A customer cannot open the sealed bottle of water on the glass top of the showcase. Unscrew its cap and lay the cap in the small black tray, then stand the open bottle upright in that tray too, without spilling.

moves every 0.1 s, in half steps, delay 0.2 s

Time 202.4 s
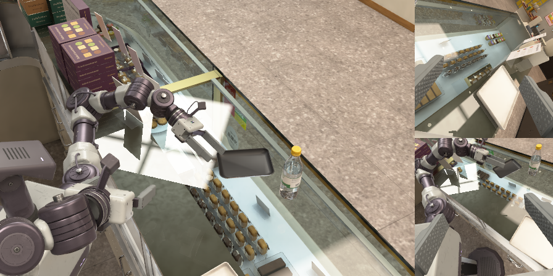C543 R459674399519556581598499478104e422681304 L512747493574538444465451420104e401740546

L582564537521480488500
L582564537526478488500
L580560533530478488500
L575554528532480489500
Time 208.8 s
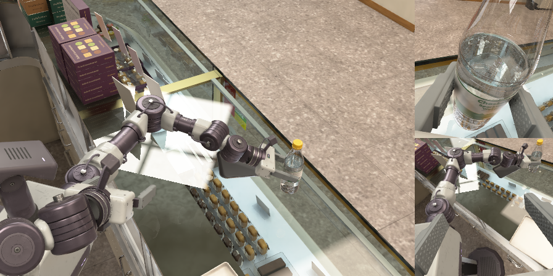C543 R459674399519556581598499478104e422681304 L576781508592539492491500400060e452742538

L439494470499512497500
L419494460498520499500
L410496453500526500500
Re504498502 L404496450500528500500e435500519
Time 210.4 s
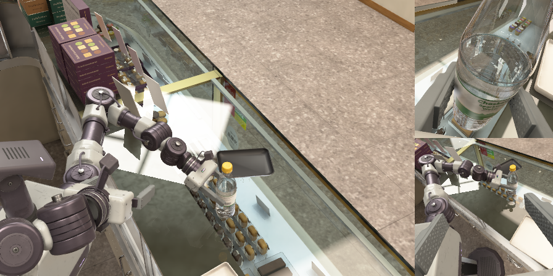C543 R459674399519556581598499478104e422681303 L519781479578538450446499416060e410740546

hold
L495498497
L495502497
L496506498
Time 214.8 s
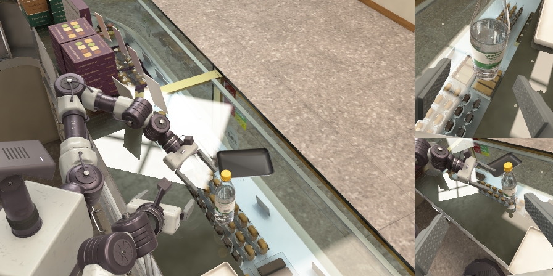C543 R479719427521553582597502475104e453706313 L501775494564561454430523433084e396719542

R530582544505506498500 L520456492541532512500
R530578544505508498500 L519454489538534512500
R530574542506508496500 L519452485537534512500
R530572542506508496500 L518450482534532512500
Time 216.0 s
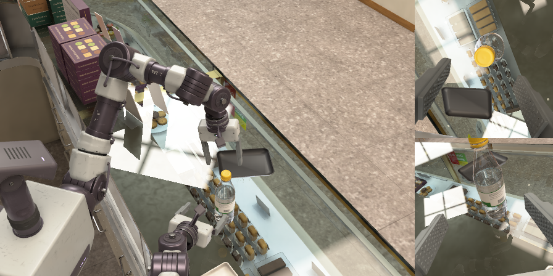C543 R502772460537540584591501459104e470750339 L514745484510599491404512526084e445670503

R511520523504506497500 L492500494508516511500e542504470
R504508511 L495502497504508506500e529508487
hold
hold
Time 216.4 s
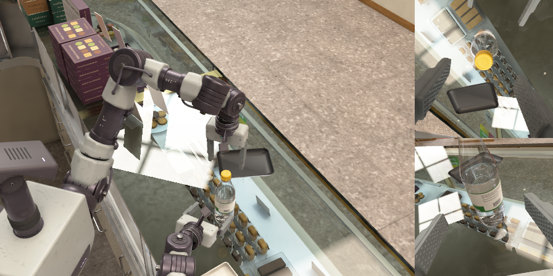C543 R506779466542537583589500455104e470757344 L514743482500600499409500540084e451669496

L495498497
hold
hold
R496496498
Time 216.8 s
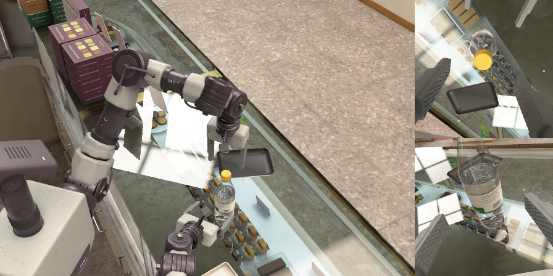C543 R506779466542537583589500455104e470757343 L514743482500600499409500541084e452669496

R495496497 L496500498501500498500
L496500498
hold
hold
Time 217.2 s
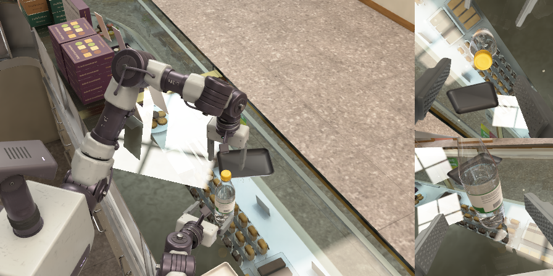C543 R506779466542537583589500455104e470756343 L514744482500600500409500541084e451669496

R504502511500500500480
R510508525
R517516538
R522520546
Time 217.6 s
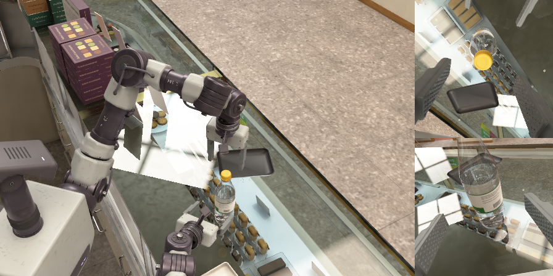C543 R506779467542537583589500455099e471757346 L514743481500600500409500541084e451669496

R523520552
R522520551
R521520544
R517516538
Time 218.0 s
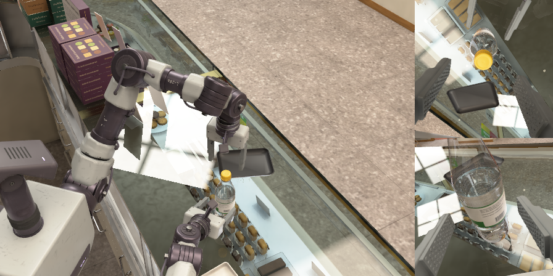C543 R512784478542538583589500455084e471759358 L514744482500600500409500541084e451669496

R513512529
R507508521
hold
R497498501
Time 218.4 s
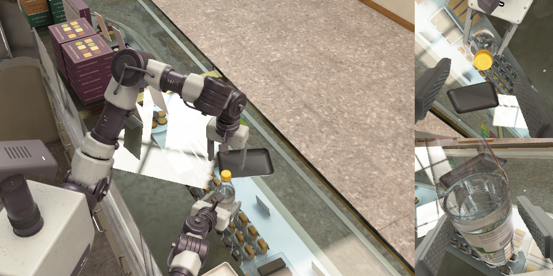C543 R516788486542538583589500455084e470760366 L514743482500600500409500541084e451669496

R497498496
hold
R496498498500500500473
hold
hold
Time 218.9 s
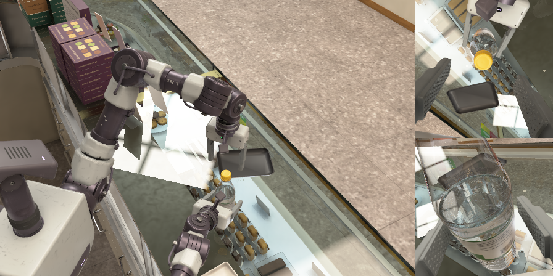C543 R517788487542537583589500455084e470760366 L514743482500600500409500541084e451669496

hold
hold
hold
hold
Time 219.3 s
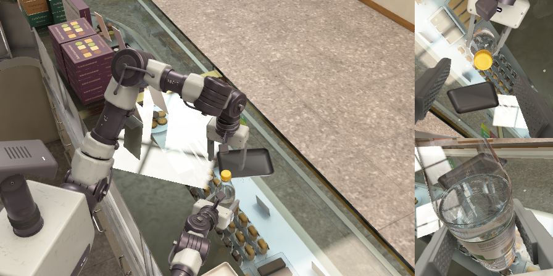C543 R517788487542538583589500455063e470760366 L514743482500600500409500541084e451669496

R496498498501500498494
hold
hold
hold
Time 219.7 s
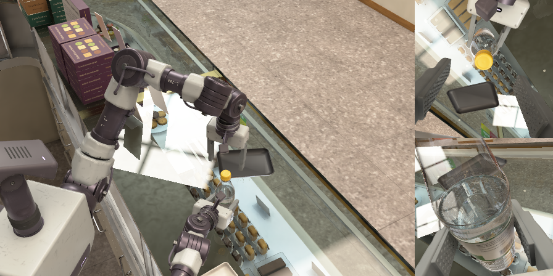C543 R517788487542537583589500455061e470760366 L514743482500600500409500541084e451669496

hold
hold
L496512498500500500463
L498526499
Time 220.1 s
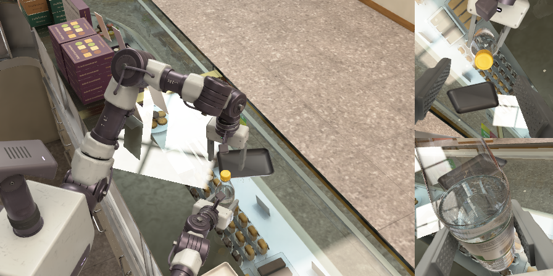C543 R517788487542537583589500455061e470760366 L514743482500600500409500541084e451669496

L497538501
L496546500
L495548497
L497542496
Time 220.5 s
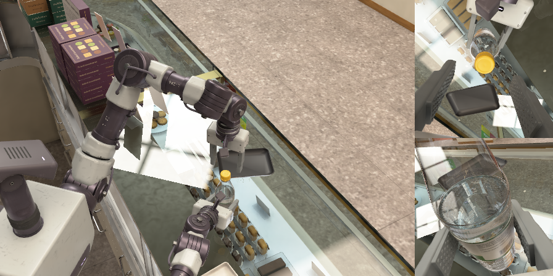C543 R517788487542537583589500455061e470760366 L514750482500600500409500541063e453673500

L496530498
L496522498
L496510498
L495502497
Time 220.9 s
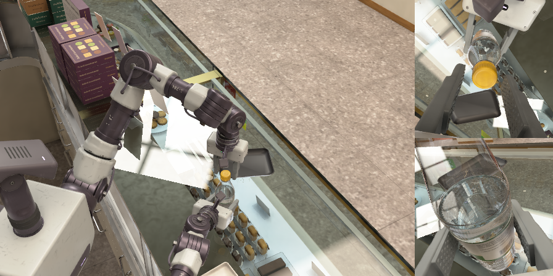C543 R517788487542537583589500455061e470760366 L514759482500600500409500541047e455676504

hold
hold
L496498498502500501471
hold
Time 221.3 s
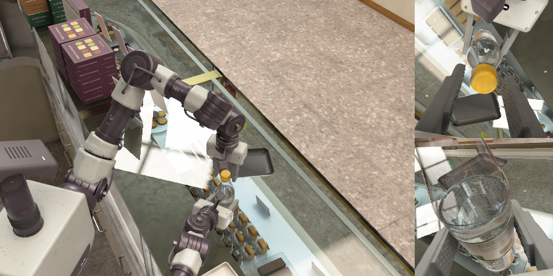C543 R517788487542537583589500455061e470760366 L514760482500600500409500541047e455676504

L496498498500500500500
L496498498
hold
hold
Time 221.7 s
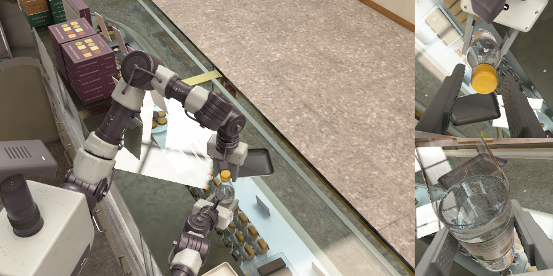C543 R517788487542537583589500455061e470760366 L514760482500600500409500541047e456676504

hold
hold
hold
hold
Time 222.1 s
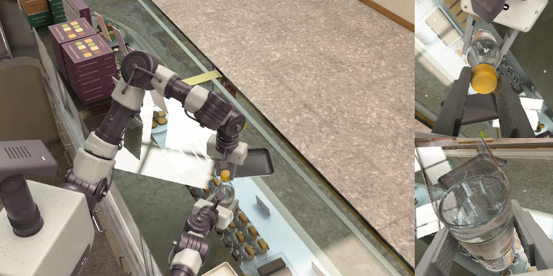C543 R517788487542537583589500455061e470760366 L514760482500600500409500541031e456676504

hold
hold
hold
hold
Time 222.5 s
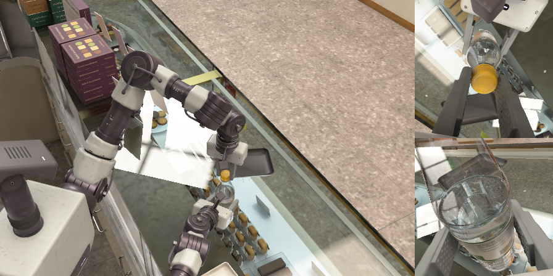C543 R517788487542537583589500455061e470760366 L514760482500600500409500541030e456676504

L496498498500486500500
L496498498500470500500
L498498499500450500500
L498496499500430500500e513516506
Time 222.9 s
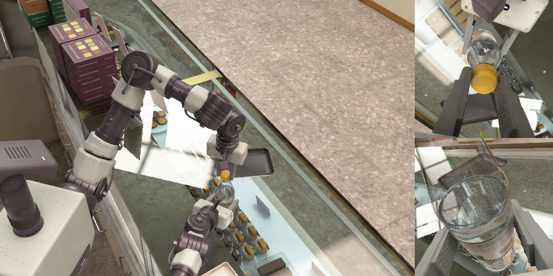C543 R516788487540537584590500457061e470760366 L514760482500600500407500536030e456676504

L496496498501412498500
L496496498501400498500e509506500
L496496498501394498500
L496496498502396501500
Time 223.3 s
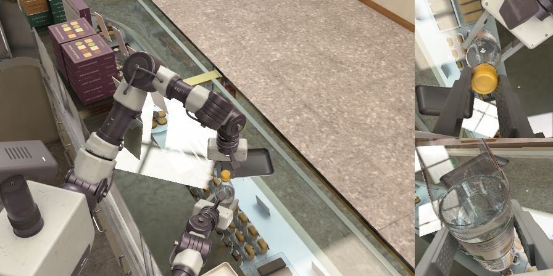C543 R517788487541537583590500456061e470760366 L514760482500600500401500484030e457678505

L496496498502396501500e509498491
L496496498502398501500
R495498497 L496498498503398499500
L496498498502396501500e507498490
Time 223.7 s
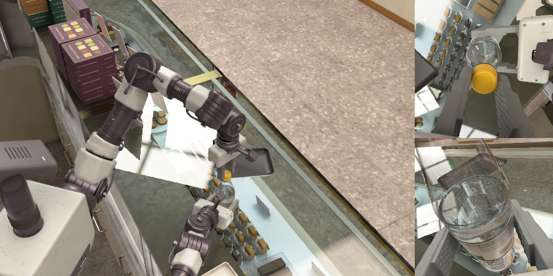C543 R517788487542538583589500455061e470760366 L514760482500600500440499420030e457679506

L497498501502398501500
L498498499502396501500
L498498499502398501500e504494488
L497498501502396501500
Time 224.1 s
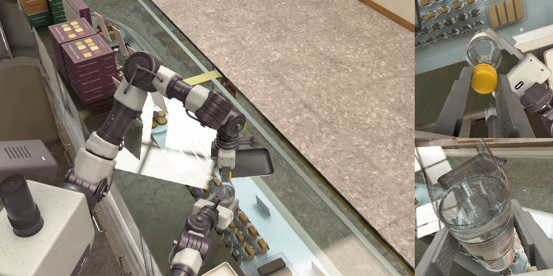C543 R517788487542538583589500455061e470760366 L514759482500600500512500401030e457679506

L496498500502398501500
L497498501502396501500e505498494
L497498501502396501500
L496498500502398501500
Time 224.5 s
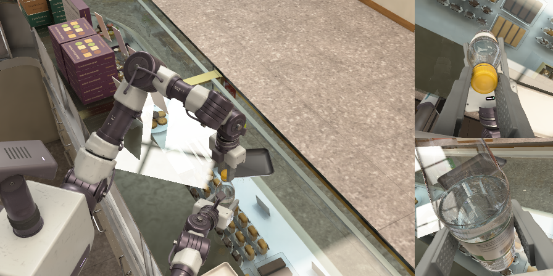C543 R517788487542538583589500455061e470760366 L514759482500600499578500437030e457678505

L496498500502398501500e504498491
L496498500502396501500
L496498500502396501500
L496498500502396501500e506498492
